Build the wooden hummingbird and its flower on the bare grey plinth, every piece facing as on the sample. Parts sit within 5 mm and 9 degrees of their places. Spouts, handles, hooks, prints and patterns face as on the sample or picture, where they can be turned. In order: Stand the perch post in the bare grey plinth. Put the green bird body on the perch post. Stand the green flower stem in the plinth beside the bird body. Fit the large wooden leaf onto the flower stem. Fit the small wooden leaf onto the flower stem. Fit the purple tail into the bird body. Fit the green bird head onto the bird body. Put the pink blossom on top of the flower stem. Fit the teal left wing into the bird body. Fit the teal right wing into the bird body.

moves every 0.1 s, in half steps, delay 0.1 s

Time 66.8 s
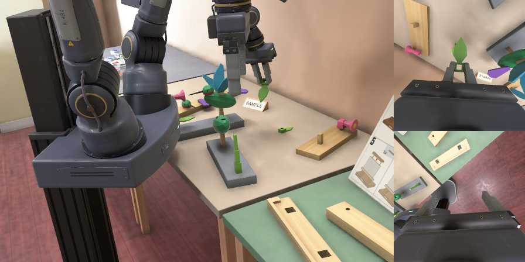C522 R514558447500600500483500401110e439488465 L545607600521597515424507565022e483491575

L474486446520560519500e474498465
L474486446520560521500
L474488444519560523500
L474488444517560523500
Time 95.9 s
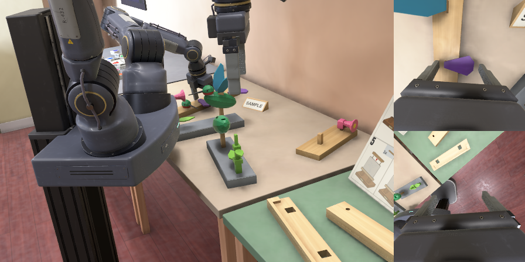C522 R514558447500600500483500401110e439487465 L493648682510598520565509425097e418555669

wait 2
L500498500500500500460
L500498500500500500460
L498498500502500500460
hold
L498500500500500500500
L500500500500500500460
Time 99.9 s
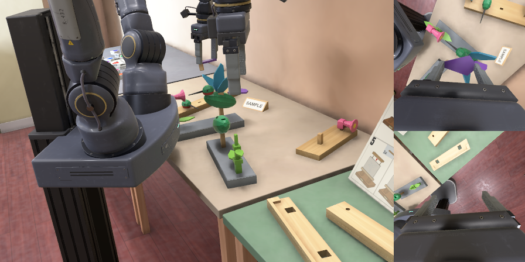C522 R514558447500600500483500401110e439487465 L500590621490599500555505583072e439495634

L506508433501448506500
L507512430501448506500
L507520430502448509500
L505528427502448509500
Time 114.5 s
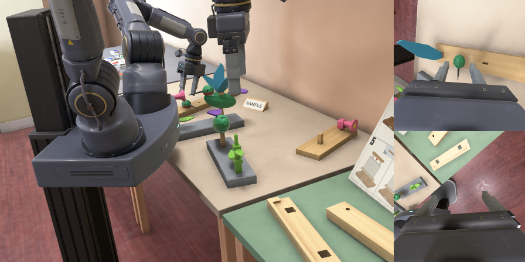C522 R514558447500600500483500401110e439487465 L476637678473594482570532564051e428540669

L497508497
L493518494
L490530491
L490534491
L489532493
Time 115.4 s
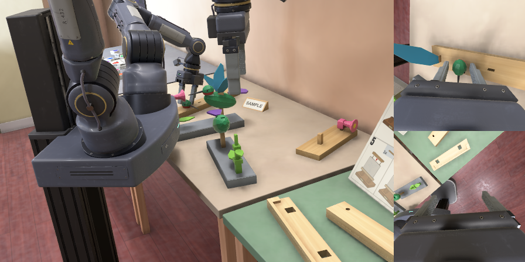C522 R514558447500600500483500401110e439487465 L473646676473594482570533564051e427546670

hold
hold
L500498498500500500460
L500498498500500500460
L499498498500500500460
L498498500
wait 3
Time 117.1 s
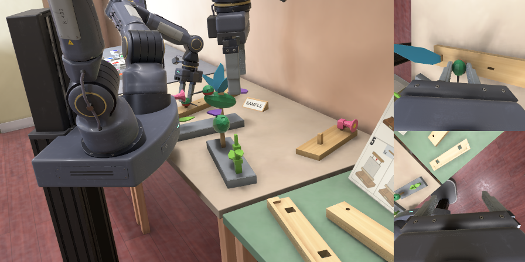C522 R514558447500600500483500401110e439487465 L473640676476595479571532563033e424543669

L501420494
L505406487
L513392479500498500500
L520390468502494499500
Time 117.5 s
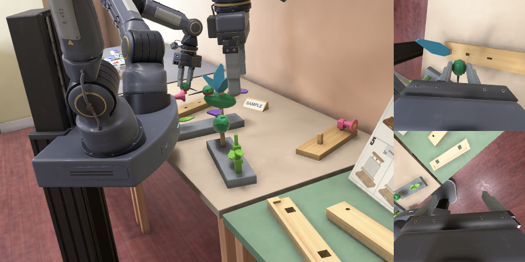C522 R514558447500600500483500401110e439487465 L475622674476595479571532563033e423529663

L529388458504492499500e502428457
L538398445505488497500
L547408435507484498500
L553418424509482498500
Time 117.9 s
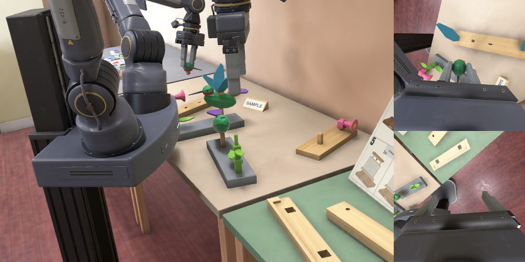C522 R514558447500600500483500401110e439487465 L484598661480596483564526572033e425514653

L557430419509480496500
L562444414510480494500
L565454409510478494500
L568464407510478494500e542464471
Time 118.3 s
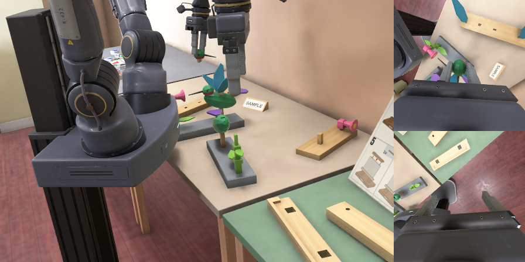C522 R514558447500600500483500401110e439487465 L495588645484598487555520581033e432503644

L571470402510476494500e549466469
L571476400508476494500e556464462
L569482399508476492500e563458451
L569488401508478492500e568456440
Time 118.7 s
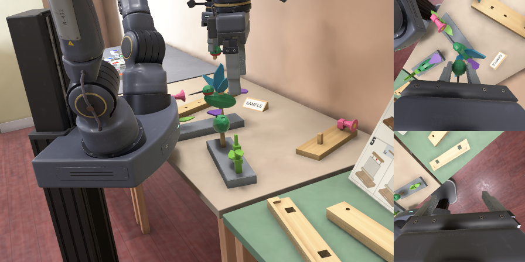C522 R514558447500600500483500401110e439487465 L510583625490599492541511590033e444495635

L571494400508478492500e574458423
L571498400508478492500
L569500401506480491500
L568504397506480491500
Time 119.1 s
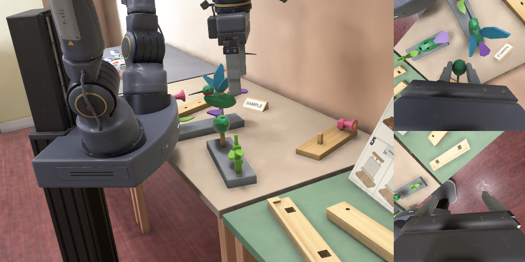C522 R514558447500600500483500401110e439488465 L525582603495600497527504596033e459486617

L568508397504482493500
L559510399503490495500
L547510400501498496500
L520512410498512500500
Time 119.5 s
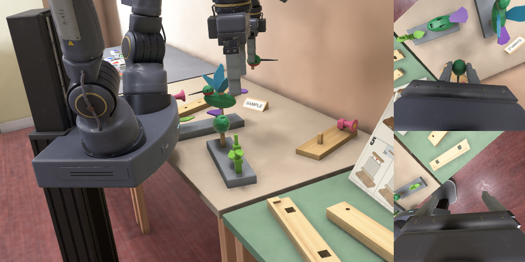C522 R514558447500600500483500401110e439487465 L537585582498600500519500598033e472485595

L487514425495528505500
L460516445492544508500
L443516464489552510500
L439518479487556511500
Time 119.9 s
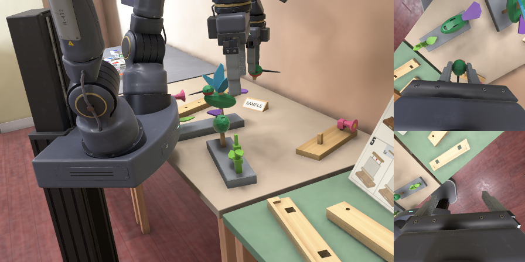C522 R514558447500600500483500401110e439487465 L530588569493600497545506589033e474485593

L442520486487556511500
L445524489487554511500
L445528491485554511500e507502504
L447534491483554510500
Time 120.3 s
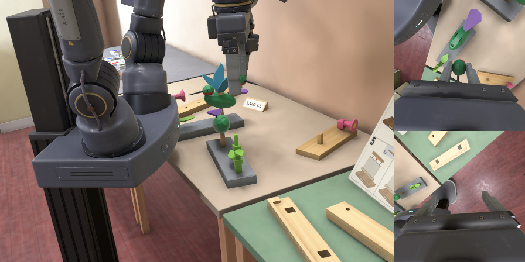C522 R514558447500600500483500401110e439487465 L519594566482598492575519563033e475486596

L450542494482554508500
L458548494482552508500
L466550496482546506500
L476548498486536505500
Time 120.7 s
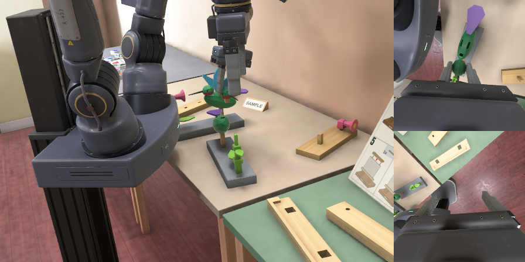C522 R514558447500600500483500401110e439487465 L510603565473595488591530528033e481488595

L485540501491522502500
L494524501496510501500
L496510501498504500500
hold
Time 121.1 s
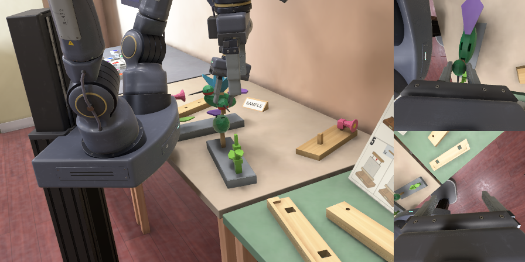C522 R514558447500600500483500401110e439487465 L508609564470595487593532517033e486490593

hold
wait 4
L500500502
hold
hold
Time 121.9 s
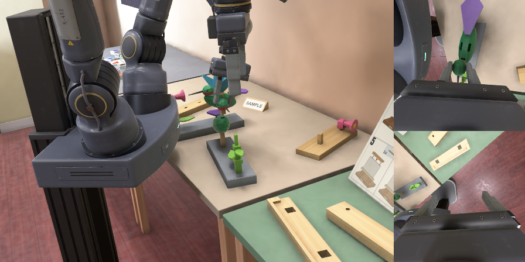C522 R514558447500600500483500401110e439487465 L509610565470595487593531517033e486490593

hold
L496504501
L496508501498502500500
L496512501
L496516501
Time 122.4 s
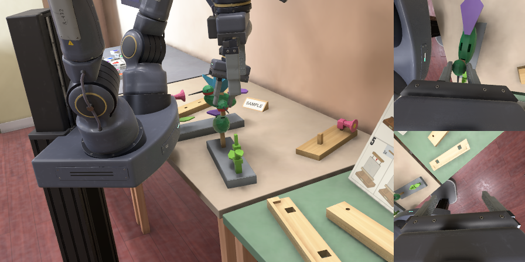C522 R514558447500600500483500401110e439487465 L508611564470595486594532516033e487490593

L498516501
L498512501
L500508502
L497506503
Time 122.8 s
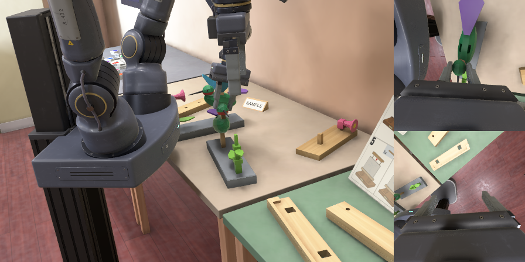C522 R514558447500600500483500401110e439487465 L508613564471594486594532516033e489491592

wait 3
L497504503
L497502503504500501500
L498500501506500501500
L498496501506502501500
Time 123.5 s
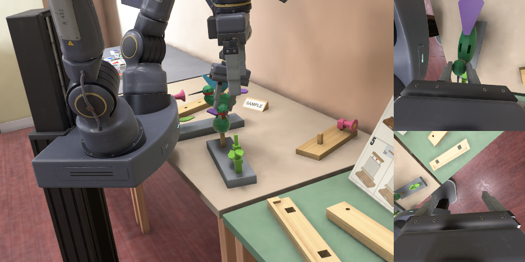C522 R514558447500600500483500401110e439487465 L508613564470595487593532516033e489491592

L498494500506502501500
L499492498506500501500
L500492498506500501500
L500492498
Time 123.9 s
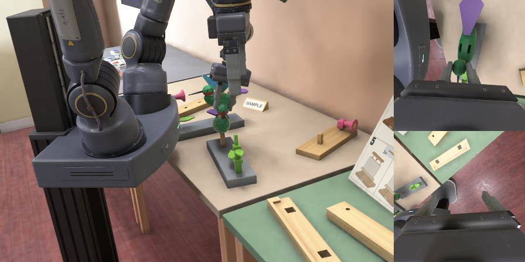C522 R514558447500600500483500401110e439488465 L508613564469595491593532517033e489491589

hold
hold
hold
hold
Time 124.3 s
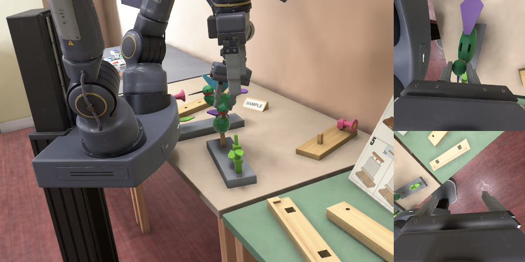C522 R514558447500600500483500401110e439487465 L508612563469595492593532517033e489491589

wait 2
L497498503498500501500
L495500503496500501500
L495500503496500499500
L497502503496500499500
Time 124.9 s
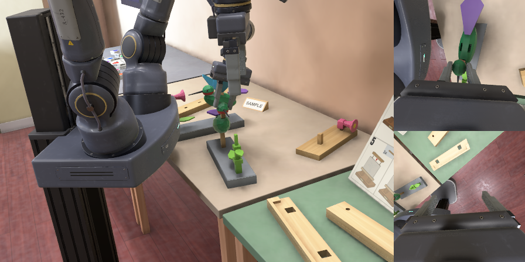C522 R514558447500600500483500401110e439487465 L508612564468594490593533516033e489491590

L497504503496500499500
L498508501
L498510500
hold
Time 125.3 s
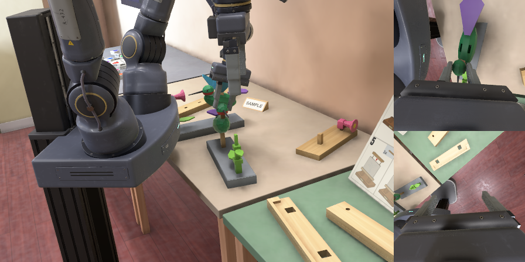C522 R514558447500600500483500401110e439487465 L508613564469594488593533516033e490492591

hold
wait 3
L497504503502500500500
L498506501504500501500
L498506500506500501500
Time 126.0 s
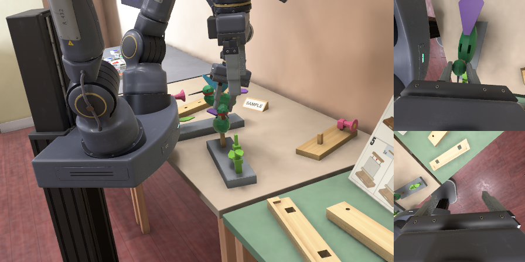C522 R514558447500600500483500401110e439487465 L508613563469594488593533516033e490492590

L499506498508500500500
L499508498510500500500
L499510496512500501500
L501510494514500501500
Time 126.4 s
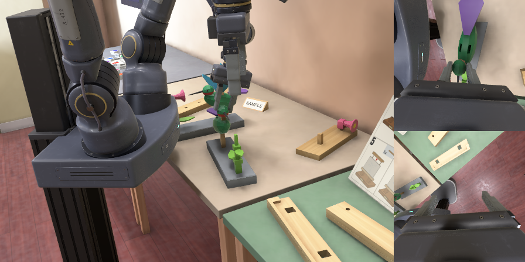C522 R514558447500600500483500401110e439487465 L508614562468594494593533518033e491492586

L501510494514500501500
L501510496510500500500
L499508498508500500500
L498508500506500499500
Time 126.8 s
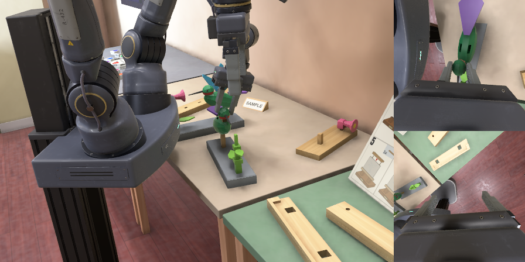C522 R514558446500600500483500401110e439487465 L509615560467594500592532520033e492494581

L498508501506500499500
hold
hold
hold
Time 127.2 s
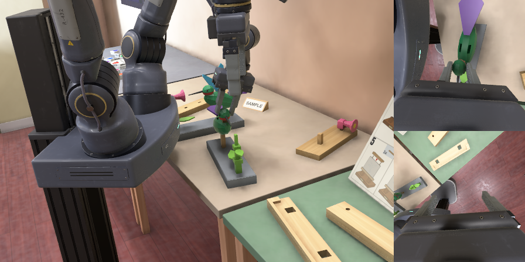C522 R514558447500600500483500401110e439487465 L509615560467594503592532521033e492494579

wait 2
L497506503
L498508501502500500500
L498510501504500501500
L498510500506502501500
L498512500506502499500
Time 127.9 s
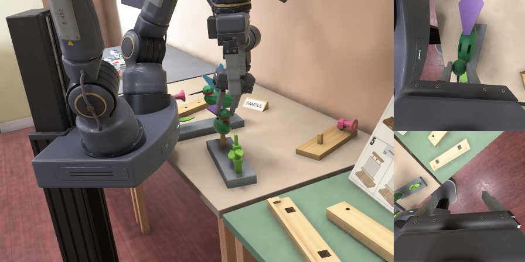C522 R514558447500600500483500401110e439487465 L509615559466594505592532522033e492494577

L498512500506502499500e505508472
Le504508476
L499512504504500501500
hold
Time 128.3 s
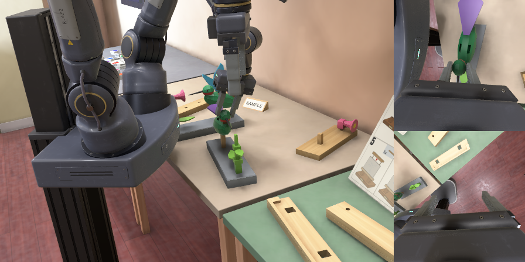C522 R514558446500600500483500401110e439487465 L509616558465593508592533522033e493495574

L497510505
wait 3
L497510505
L499512504502500499500
L499514504504500499500
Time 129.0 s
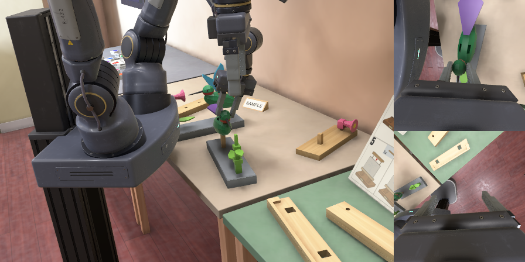C522 R514558446500600500483500401110e439487465 L509616558465593508592532522033e493495573

L499516504507500498500
L497518505
L497518505
L496518507
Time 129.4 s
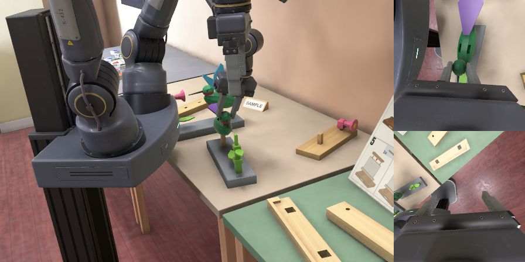C522 R514558446500600500483500401110e439487465 L509617558466593511592531523033e493496571

hold
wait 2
L496516507502500499500
hold
hold
